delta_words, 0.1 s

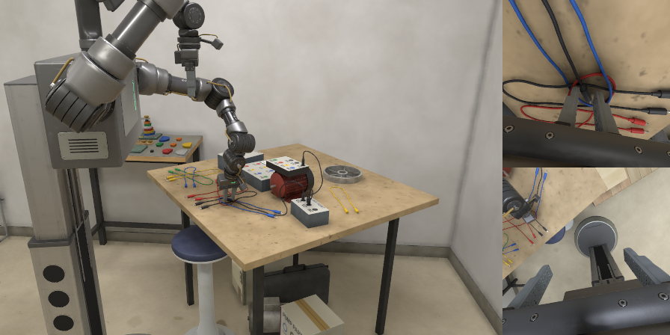R -180 185 1226, 0 100 0, 10 0 -99, 110. L -94 686 1552, -13 93 35, -94 0 -35, 22. Base. Camera 709, 0 34 94, 100 0 0

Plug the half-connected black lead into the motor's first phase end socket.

R right 0 L right 0 close 22 B500500500
